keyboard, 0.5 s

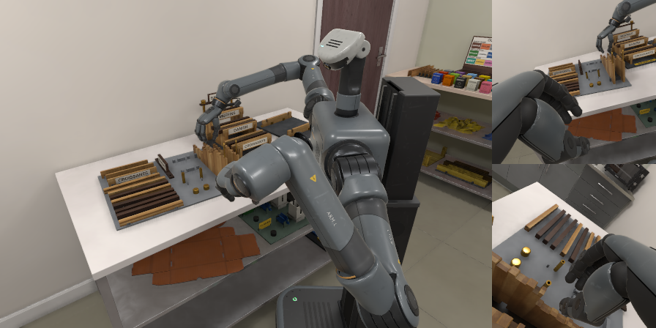R -170 556 1243, -1 100 -8, -84 -6 -54, 21, tips 17 28 124, 25 65 125, 6 66 125, -14 66 121. L -8 409 606, 20 89 41, 69 17 -71, 29, tips 17 -24 123, 26 -70 125, 6 -70 124, -15 -70 121. Base. Camera 728, -1 48 88, 100 3 0

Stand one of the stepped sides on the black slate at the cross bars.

R> d1 f7 w1 L> x1
